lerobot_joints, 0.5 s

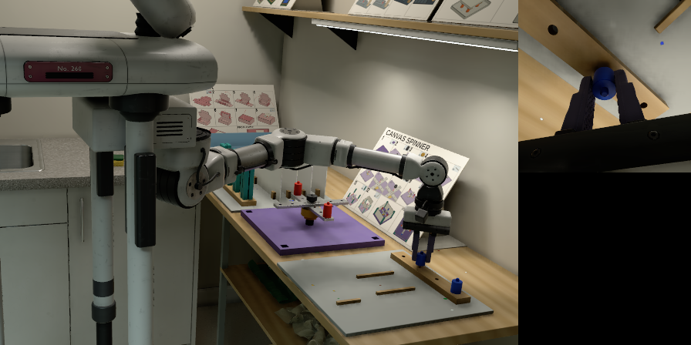R joints -26 94 94 73 85 87 82, 848 -117 54, 0 0 -100, -77 64 0, 22. Torso joints 687. Base. Camera -192 -1187 644, 45 85 -27, 89 -45 6
{"j1.pos": -25.7, "j2.pos": 94.3, "j3.pos": 94.1, "j4.pos": 73.4, "j5.pos": 84.6, "j6.pos": 87.2, "j7.pos": 82.3, "grip.pos": 20, "t1.pos": 686.9, "forward.pos": 0.0, "left.pos": 0.0, "turn_left.pos": 0.0}

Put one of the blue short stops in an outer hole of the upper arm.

{"j1.pos": -35.6, "j2.pos": 97.3, "j3.pos": 91.9, "j4.pos": 76.5, "j5.pos": 82.4, "j6.pos": 89.8, "j7.pos": 88.9, "grip.pos": 0, "t1.pos": 686.9, "forward.pos": 0.1, "left.pos": 0.2, "turn_left.pos": 0.0}
